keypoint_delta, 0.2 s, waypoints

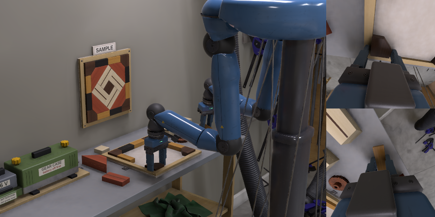R 217 824 2351, -8 98 18, 89 -1 45, 28. L -25 819 1844, 1 100 0, 64 -1 77, 64. Base. Camera 852, 0 30 95, 100 0 0

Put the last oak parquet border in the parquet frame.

R498485495525499512473500488 L494486496 B500500500
